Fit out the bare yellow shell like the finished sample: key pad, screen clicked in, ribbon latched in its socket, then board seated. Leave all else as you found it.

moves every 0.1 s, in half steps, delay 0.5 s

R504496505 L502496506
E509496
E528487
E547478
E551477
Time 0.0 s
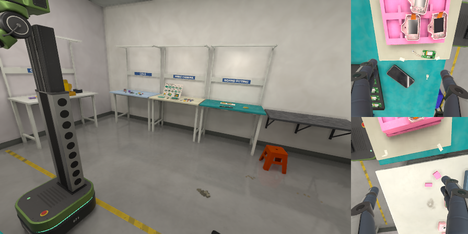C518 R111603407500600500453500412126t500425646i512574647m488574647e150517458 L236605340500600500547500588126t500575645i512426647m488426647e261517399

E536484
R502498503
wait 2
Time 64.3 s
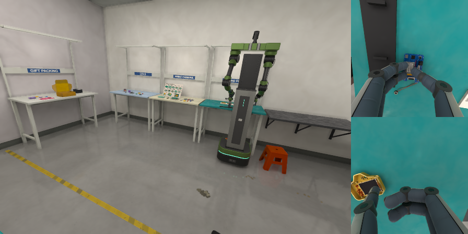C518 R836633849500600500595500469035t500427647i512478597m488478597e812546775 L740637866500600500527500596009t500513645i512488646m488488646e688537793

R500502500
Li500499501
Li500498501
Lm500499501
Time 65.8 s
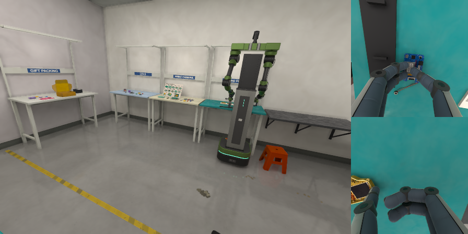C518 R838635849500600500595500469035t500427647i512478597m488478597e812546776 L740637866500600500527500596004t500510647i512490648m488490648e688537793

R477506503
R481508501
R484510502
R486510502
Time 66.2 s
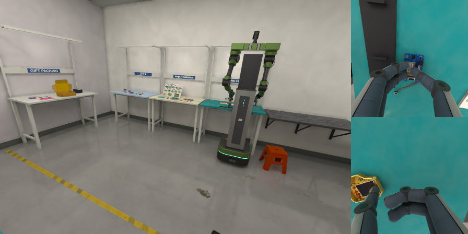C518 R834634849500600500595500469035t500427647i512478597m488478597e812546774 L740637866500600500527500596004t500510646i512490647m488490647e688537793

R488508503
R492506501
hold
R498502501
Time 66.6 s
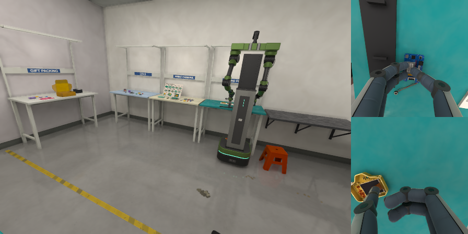C518 R831636850500600500595500468035t500427647i512478597m488478597e812546773 L740637866500600500527500596004t500510646i512490647m488490647e688537793

hold
hold
hold
hold
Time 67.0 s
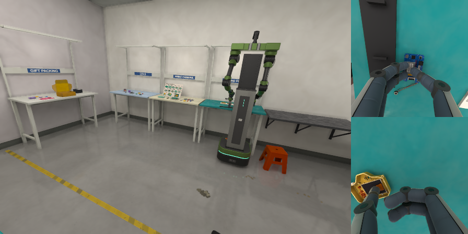C518 R829637850500600500595500468035t500427647i512478597m488478597e812546773 L740637866500600500527500596004t500510646i512490647m488490647e688537793

hold
R500502500
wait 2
Rt500501501
hold
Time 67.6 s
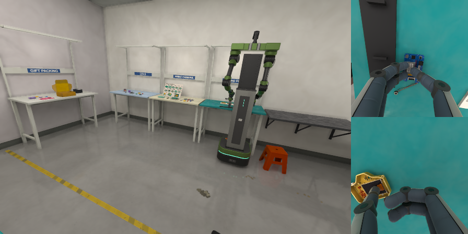C518 R829637850500600500595500469035t500427647i512478597m488478597e812546773 L740637866500600500527500596004t500510646i512490647m488490647e688537793

Rt500502501
hold
hold
Rt500502501 L498502501
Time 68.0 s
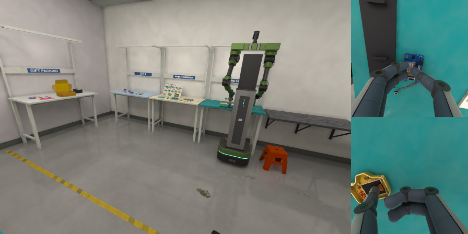C518 R829637850500600500595500468035t500426647i512478597m488478597e812546773 L740637866500600500527500596004t500510646i512490647m488490647e688537793

L498498501
L498486501
L500472500
R502498499t500502501 L509458501
R502496499500500500500 L522454500501498502500
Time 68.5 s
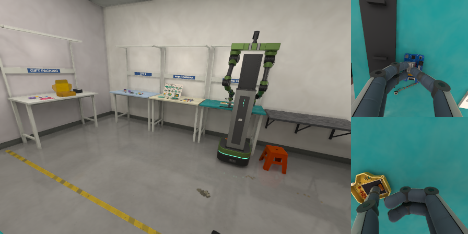C518 R829637850500600501595500468034t500427648i512478597m488478597e812546773 L740637866500600500527500596004t500510646i512490647m488490647e688537793

R504490498501500502500 L548458500502496504500
R506486500500500504500t500502501 L577468503502494506500
R512486497500500511500 L604480505500494506500
R516488498501500519500 L621488507500492506500
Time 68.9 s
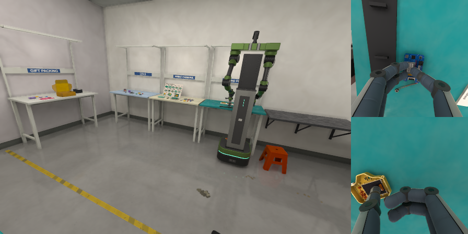C518 R829637850500600500595500469034t500428648i512478597m488478597e812546773 L740634866500600500527500596004t500510646i512490647m488490647e687537792

R520492496503500524500 L630492506501492508500
R520496496504500526500 L633492504501490508500
R516498496503500523500 L633492504501490508500
R511500495502500516500 L633492502501492508500
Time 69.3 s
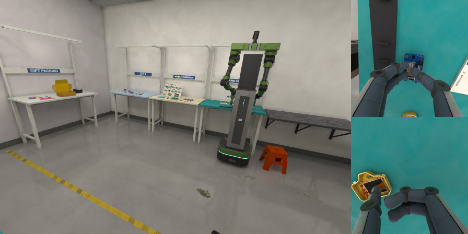C518 R830635850497600500595503469032t500430649i512478597m488478597e812546774 L752627867497600501525500597004t500510646i512490647m488490647e685539802

R505500496502500510500 L631492503501492508500
L628492502501492508500
L616492498501492508500
L599494490502494510500
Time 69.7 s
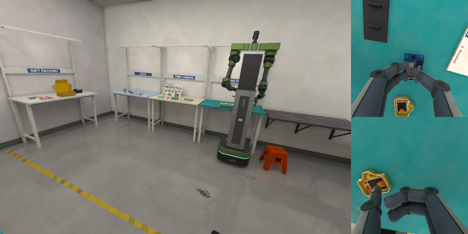C518 R833634850483598503593517469031t500430649i512478597m488478597e814546779 L774626868492600501519500598004t500510646i512490647m488490647e699545818

L567498475501494513500
L535502460502496516500
L509506447501498519500
L494508442501500519500
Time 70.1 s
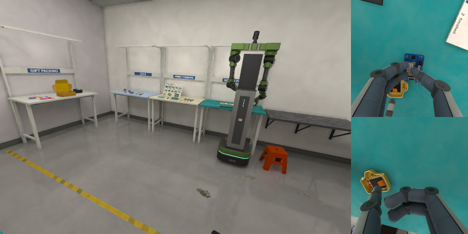C518 R834634849478598503593522469031t500430649i512478597m488478597e815546780 L797625869487599502514500599004t500510646i512490647m488490647e722546826

R497498499 L490510448502500516500
L490514459501500513500
L494518474501500508500
L495520487500500504500
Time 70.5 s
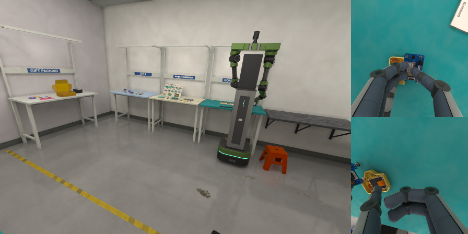C518 R834634849478598503593522469031t500430649i512478597m488478597e814546780 L805626863478597502512500599004t500510646i512490647m488490647e735544828

L498516494
L498512496
hold
L497502499
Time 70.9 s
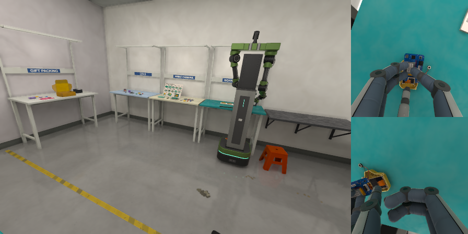C518 R834634849478598503593522469031t500430649i512478597m488478597e815546780 L804628856469595503512500599004t500510646i512490647m488490647e739543827

hold
hold
hold
hold
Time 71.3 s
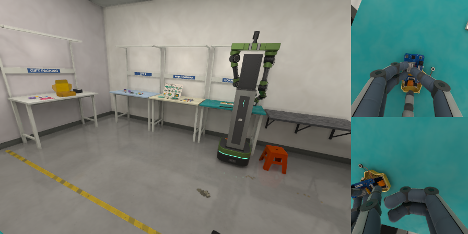C518 R834634849478598503593522469031t500430649i512478597m488478597e815546780 L804630855469595503512501599004t500510646i512490647m488490647e741542827

hold
hold
hold
R497498497 L497498497
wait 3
Rt500486493
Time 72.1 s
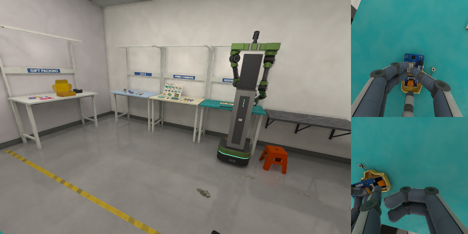C518 R834634849478598503593522469031t500430649i512478597m488478597e815546780 L804631855469595503512501599004t500510646i512490647m488490647e741542827

Rt500493496
Rt500494496
Rt500501500
Rt500502500
Rt500502501
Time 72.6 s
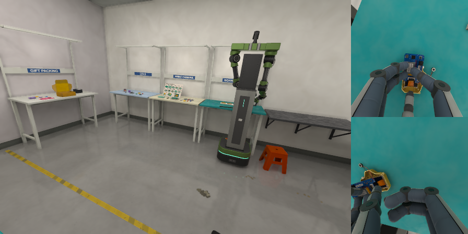C518 R834634849478598503593522469031t500430649i512478597m488478597e814546780 L804630855469595503512501599004t500510646i512490647m488490647e740542827

hold
hold
hold
R497500499 L497502499499500498500
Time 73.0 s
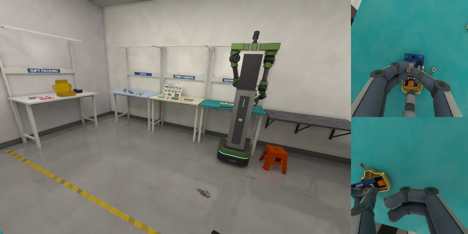C518 R834634849478598503593522469037t500424646i512478597m488478597e814546780 L804630855469595503512501599004t500510646i512490647m488490647e740542827

R497500499498500501500 L496504500500500494500
L496508500499500492500
R497500499 L496508500500498489500
L496510500499498487500
L496510500499500487500
R497500499 L496508500500500489500
R497500499501500502500 L497506499498500490500
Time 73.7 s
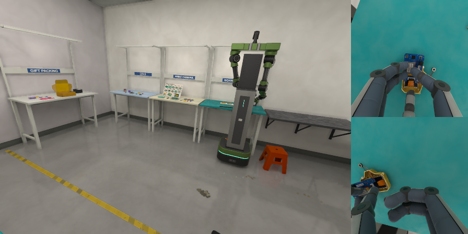C518 R834634849478597503592522469037t500425646i512478597m488478597e814546780 L804631855471596503512501599004t500510646i512490647m488490647e740543827

L499504498500500494500
R499500498 L504502498
R499502498 L506500498
L506498498
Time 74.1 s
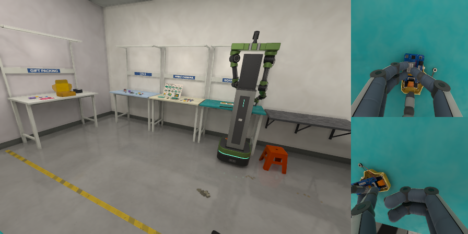C518 R833634849478597502592522469037t500425646i512478597m488478597e815546780 L803633855478598502511500599004t500510646i512490647m488490647e735544826

L504498498501500502500
L502496499
L502496499500500504500
L501496497500500504500
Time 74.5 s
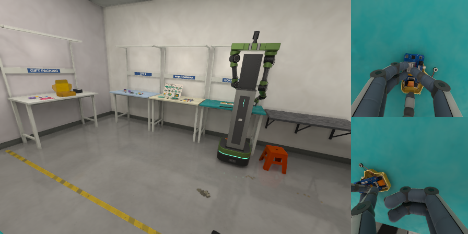C518 R833635849477597503592523469037t500425646i512478597m488478597e815546781 L804634855480598502511500599004t500510646i512490647m488490647e735544826

L501496497500500504500
L502496499502500504500
L502496499
L502498499501500502500
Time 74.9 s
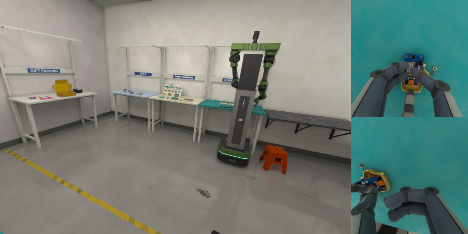C518 R833635849477597503592523469037t500425646i512478597m488478597e815546781 L805633855479598502511500599004t500510646i512490647m488490647e736544826

hold
L499500498
hold
hold
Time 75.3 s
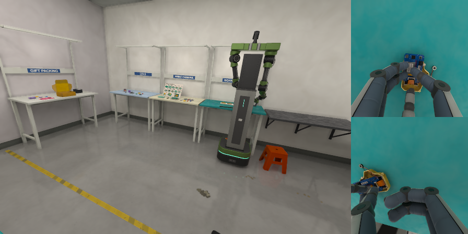C518 R833635849477597503592523469037t500425646i512478597m488478597e815546781 L805633855477597502511500599004t500510646i512490647m488490647e738543827

hold
hold
hold
R494500500
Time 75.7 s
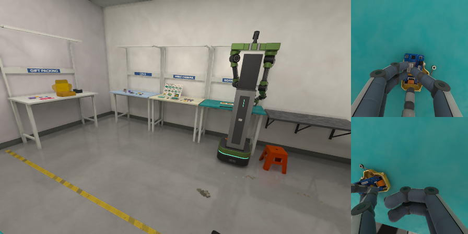C518 R833635849477597503592523469037t500425646i512478597m488478597e815546781 L806633855476597502511500599004t500510646i512490647m488490647e739543827

R489504500
R483506500
R479510502499498498500 L498500501499500498500
R477510503
R479512502
R483510500
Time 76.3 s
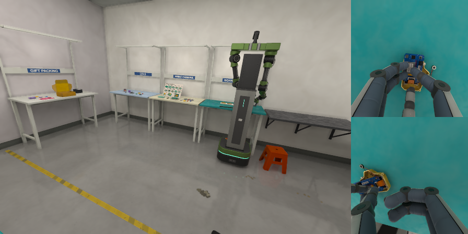C518 R833635849477597503592523469037t500425646i512478597m488478597e815546781 L806633855476597502511500599004t500510646i512490647m488490647e739543827

R487510501
R493508499 L499498498
R497506499
R499504498
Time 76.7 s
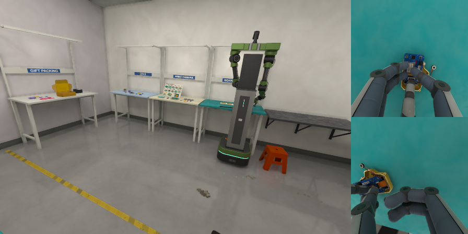C518 R830637850478597502593522469037t500425646i512478597m488478597e815546780 L806633855477597502511501599004t500510646i512490647m488490647e739543827

R502502499
R504502498t500501500
R506502498
R506502498
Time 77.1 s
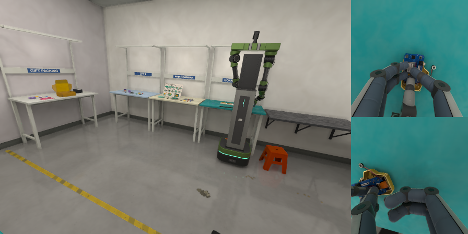C518 R828639850478597502593522470037t500424646i512478597m488478597e815546781 L806633855477597502511501599004t500510646i512490647m488490647e739543827

R506502500t500501500
hold
R502502499
hold
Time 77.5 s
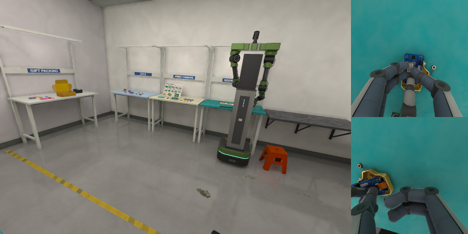C518 R829639850477597502593522470037t500424645i512478597m488478597e815546781 L806633855477597502511501599004t500510646i512490647m488490647e739543827

R499500498501500497500 L497500499499500498500
R497496499500500494500 L496500500500500494500
R497492499498500490500 L494502500499500492500
R497490499499500487500 L493504499500500489500
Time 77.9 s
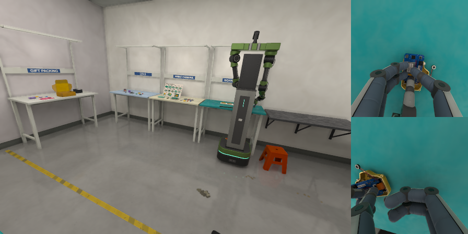C518 R830640850477597502593522470037t500424645i512478597m488478597e816546782 L806633855477597502511501599004t500510646i512490647m488490647e739543827

R497488499499500487500 L493504499499500487500
R497490499499500487500 L495504498499500487500
L496502500
R499496498500500494500
